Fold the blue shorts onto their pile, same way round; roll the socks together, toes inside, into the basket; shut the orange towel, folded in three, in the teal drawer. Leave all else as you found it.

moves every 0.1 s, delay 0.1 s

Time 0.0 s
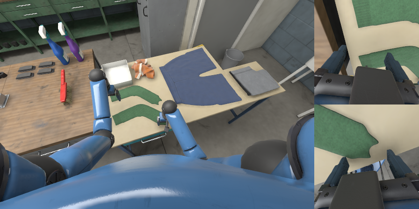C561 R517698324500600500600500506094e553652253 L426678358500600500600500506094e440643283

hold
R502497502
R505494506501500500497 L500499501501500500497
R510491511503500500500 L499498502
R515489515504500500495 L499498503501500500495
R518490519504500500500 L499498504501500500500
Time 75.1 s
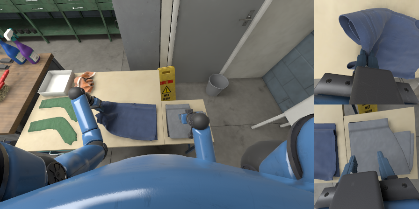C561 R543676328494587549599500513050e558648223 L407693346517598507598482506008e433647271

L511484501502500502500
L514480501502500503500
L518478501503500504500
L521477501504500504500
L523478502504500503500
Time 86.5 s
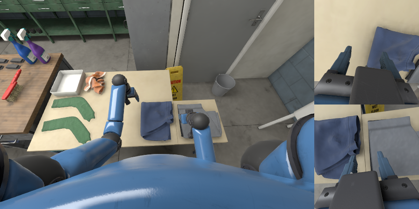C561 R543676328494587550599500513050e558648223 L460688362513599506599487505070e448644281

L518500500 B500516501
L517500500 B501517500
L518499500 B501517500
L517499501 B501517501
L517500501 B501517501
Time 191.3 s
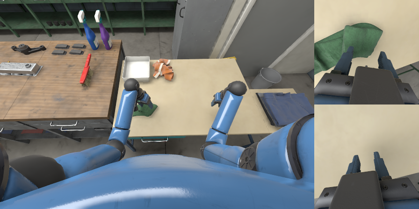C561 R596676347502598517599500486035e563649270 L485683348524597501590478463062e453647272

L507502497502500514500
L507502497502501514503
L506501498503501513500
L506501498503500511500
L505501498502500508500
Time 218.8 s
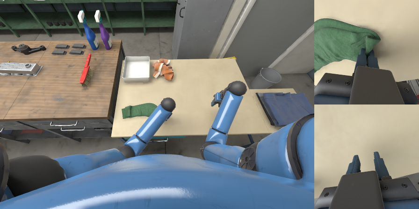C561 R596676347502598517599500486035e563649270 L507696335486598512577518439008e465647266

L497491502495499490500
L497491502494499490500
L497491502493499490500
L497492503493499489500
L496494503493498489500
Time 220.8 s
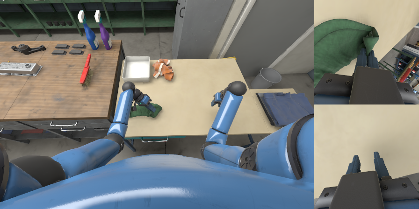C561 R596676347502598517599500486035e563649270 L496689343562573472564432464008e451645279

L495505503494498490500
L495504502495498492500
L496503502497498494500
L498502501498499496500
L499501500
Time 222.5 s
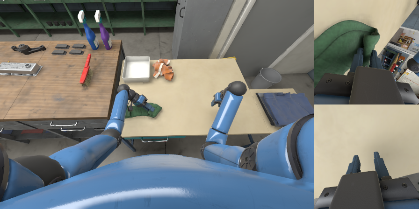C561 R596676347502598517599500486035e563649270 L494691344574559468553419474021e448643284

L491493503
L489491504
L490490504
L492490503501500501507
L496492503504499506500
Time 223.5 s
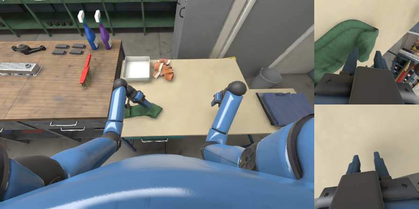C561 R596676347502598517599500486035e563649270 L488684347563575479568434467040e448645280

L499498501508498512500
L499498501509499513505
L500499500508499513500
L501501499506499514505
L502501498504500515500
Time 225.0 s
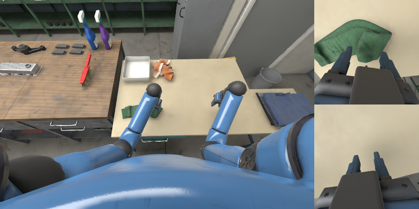C561 R596676347502598517599500486035e563649270 L494684344492599508590511458068e462646272

hold
hold
hold
L503502499500502501500
L507504498500504502492
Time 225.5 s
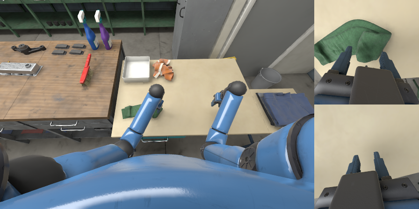C561 R596676347502598517599500486035e563649270 L495684344489599509590514458068e462646272

L511506498500506503500
L512508498500507504488
L509512499500507504500
L505515499500506503500
L501516499500504502500
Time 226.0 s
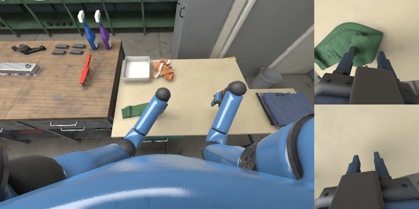C561 R596676347502598517599500486035e563649270 L500690343484598511583520447056e465646272

L500515500
L500512500
L500508500
L500504500
hold
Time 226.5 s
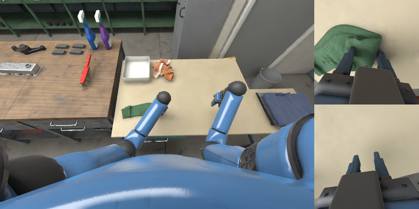C561 R596676347502598517599500486035e563649270 L500696343483598511581521445056e465646271

hold
hold
hold
L500501500
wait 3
L500501500
L499501500500500500493
hold
L498501501501500501486
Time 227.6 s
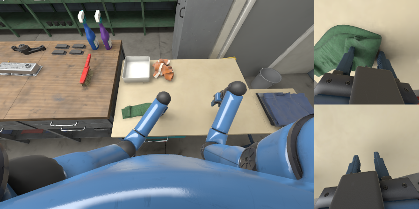C561 R596676347502598517599500486035e563649270 L500697343483598511581521445056e465646271

hold
L497501501501499501479
L498500502
L498500502501500501490
L498501501501500501490
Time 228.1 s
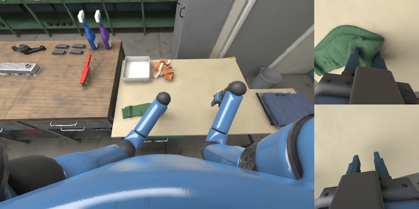C561 R596676347502598517599500486035e563649270 L499697344481597512581522446035e465646271

L498501501500500501494
L498501501500500501500
L498501501501500501491
L498501501
L498502501500500501494
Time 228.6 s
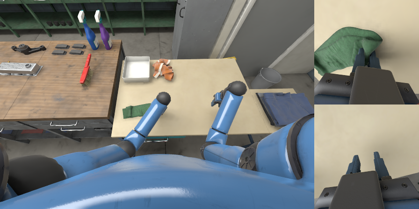C561 R596676347502598517599500486035e563649270 L498697345479597514581525447013e465646271

L497502501
L498502501501500501495
L498501501501500501495
L498501501500500501495
L498502501500500500500
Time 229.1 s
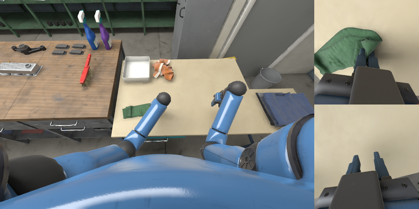C561 R596676347502598517599500486035e563649270 L497697345477596515580527447009e465646271

hold
hold
hold
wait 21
L499500501499499498500
L498498501498499496500
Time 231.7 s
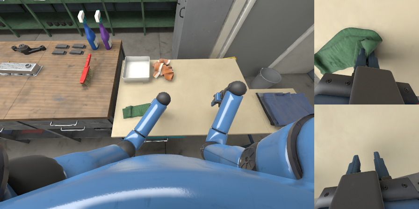C561 R596676347502598517599500486035e563649270 L497697346478596515580527447009e465646271

L498496502498499494500
L498494502497498492500
L497492503496497491500
L496491503495497489500
L496491502495497488500
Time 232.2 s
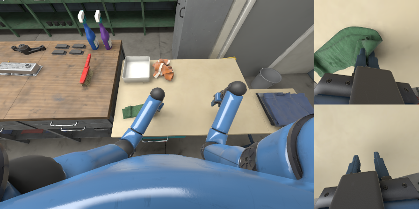C561 R596676347502598517599500486035e563649270 L496694347491599509585512449009e463646272

L496492502495497489500
L496493502495497489500
L495494501495497488500
L495496501496496488500
L494497501496494489500
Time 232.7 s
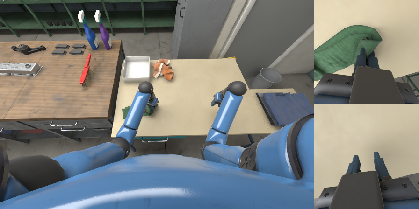C561 R596676347502598517599500486035e563649270 L493690348513599499588488454009e458646274

L493496501496493490500
L492496501497493490500
L492497501497493490500
L491498501497492490500
L491498501497492490500
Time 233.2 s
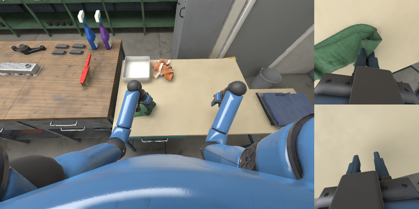C561 R596676347502598517599500486035e563649270 L489688348532595496589468467009e453647274

L491497500497493490500
L491497500497493490500
L491498500497492490500
L491498500497492490500
L491498500498493490500
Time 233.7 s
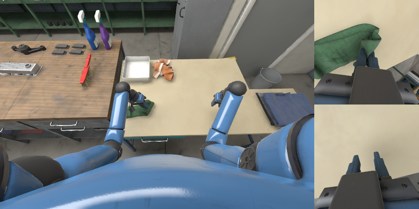C561 R596676347502598517599500486035e563649270 L484687349550587497585451482009e449648272

L491499500498493489500
L491501499498492489500
L492503499498493489500
L492503499499493489500
L492504499499493490500
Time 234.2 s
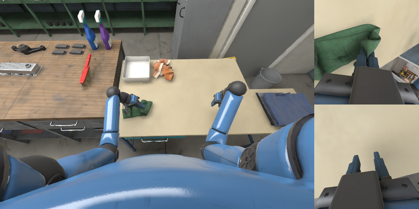C561 R596676347502598517599500486035e563649270 L479687349566575502575434495009e445649268

L492505499498493490500
L493505499498494490500
L493505498499494491500
L495504498499496494500
L497503499499497496500
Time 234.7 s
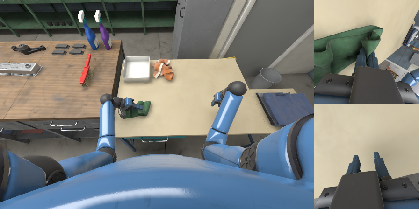C561 R596676347502598517599500486035e563649270 L475690348578562509562422505009e443650264

hold
hold
hold
L501499500500500499508
L501498500500500500510
L501498500500500500506
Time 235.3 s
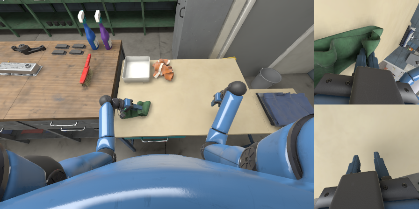C561 R596676347502598517599500486035e563649270 L475690348579560510560420506010e443650264

L501498499500500500504
L501498499
L501498500
L498497500
L494495500
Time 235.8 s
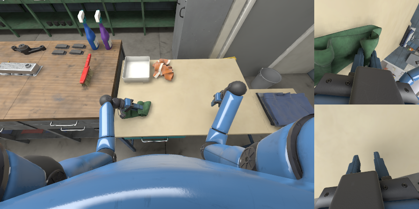C561 R596676347502598517599500486035e563649270 L475690348579561510560420506022e443650263

L490493499
L489491498
L489490498
L491490499500500501507
L494492499500499506500
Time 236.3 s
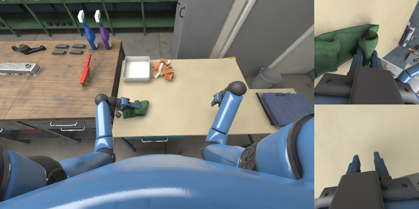C561 R596676347502598517599500486035e563649270 L470685347579561510560420506022e442650263

L496493500501498511515
L498494500501498514500
L499495499501498515508
L499496499501498515500
L499496500501498515507
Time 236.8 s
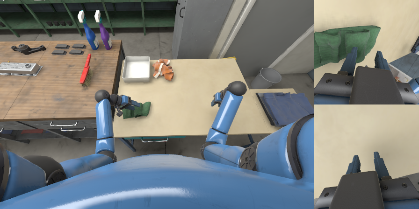C561 R596676347502598517599500486035e563649270 L468682347562577514577436507045e443650261

L500496501502498515500
L500498501502498515505
L500499500500499515500
L501500500499499515503
L503501500498500515500
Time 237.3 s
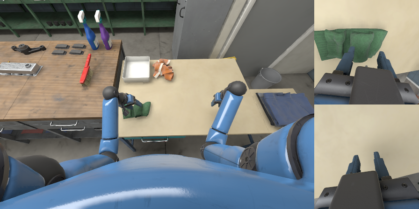C561 R596676347502598517599500486035e563649270 L468681347537591517592461509060e446650261

L505502500498500515504
L507502500497500516500
L509502500497500516503
L511501501497500515500
L512502501497500514500
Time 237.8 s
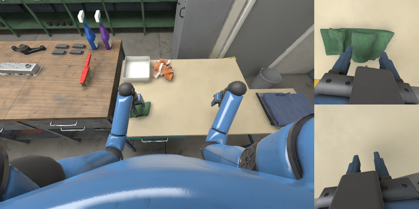C561 R596676347502598517599500486035e563649270 L471682347508599513599490510067e450649265

L512501502498501513500
L511501501498501512503
L509501501499500509500
L506501501499500506500
L503501500
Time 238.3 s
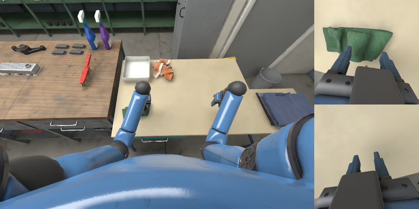C561 R596676347502598517599500486035e563649270 L477682348487599509599512510070e457647271

hold
hold
hold
L497500499500500499500
L493500499499500497500
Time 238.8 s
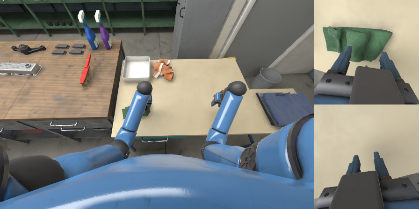C561 R596676347502598517599500486035e563649270 L478683348486599509599514510070e457647272

L489502499498500496500
L486503498497499495497
L486505498496499493500
L487507499496500493500
L491508499496500495500
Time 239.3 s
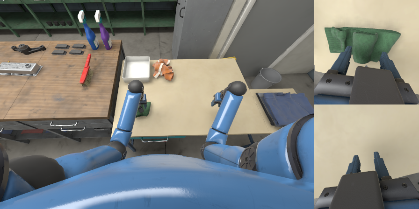C561 R596676347502598517599500486035e563649270 L471685348496600503599504510070e454648271

L496510499497500496500
L499512500
L499515499
L500516500
L500515500
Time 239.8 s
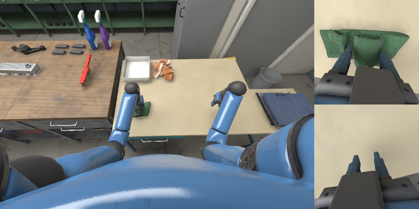C561 R596676347502598517599500486035e563649270 L469692347500600500600500510067e452648271

L500512500
L500509500
L500504499
hold
hold
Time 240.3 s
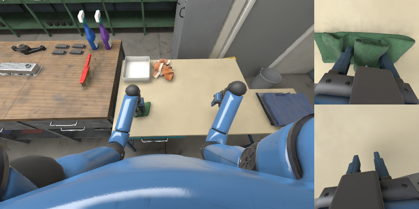C561 R596676347502598517599500486035e563649270 L469696347500600500600500510067e452648270

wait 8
L500501500500500500493
L501501500500500500485
hold
L501500500500500501486
L501500500
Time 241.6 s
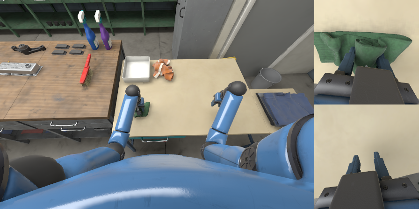C561 R596676347502598517599500486035e563649270 L469697347501600500600499510046e452648270

L502501501500500500490
L502501501500500500490
L501501500500500500493
L501501500
L501501500500499500492
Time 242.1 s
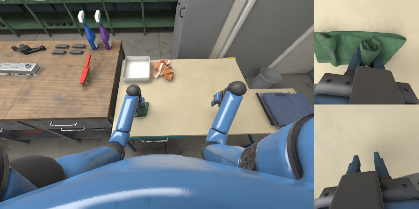C561 R596676347502598517599500486035e563649270 L470697348500600500600500510028e452648270

hold
L501501500500500501492
hold
L501501500500500500493
L501501500
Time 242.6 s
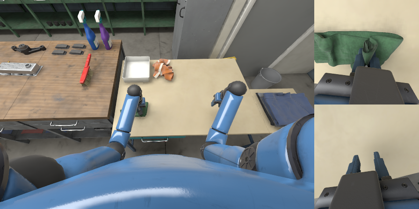C561 R596676347502598517599500486035e563649270 L471697348500600500599500510012e453648270

L501501500500500500494
L501501500500500500494
L501501500500500500494
hold
L501501500
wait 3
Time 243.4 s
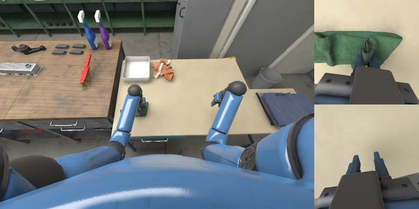C561 R596676347502598517599500486035e563649270 L472697348500600501599500510011e453648270

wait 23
L500497500
L501492500502500499500
L502487501504500498500
L503484501504500497500
L508485500504501494500
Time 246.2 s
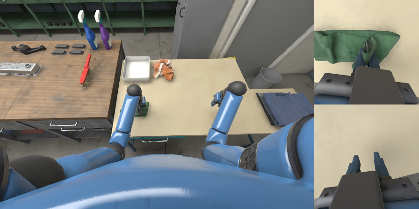C561 R596676347502598517599500486035e563649270 L473693348502600504599497510011e452648269

L514487500505502492500
L520490500504503490500
L523493500503504488500
L520497500502503487500
L514500500500502487500
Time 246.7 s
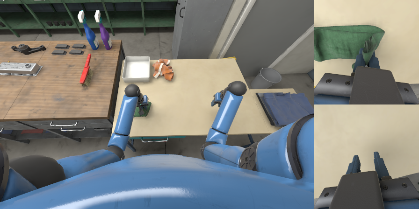C561 R596676347502598517599500486035e563649270 L482687348520597511598479505011e452649266

L509501500499502487500
L508501500500502486500
L507502499500502486500
L505502499499502487500
L504502499499501487500
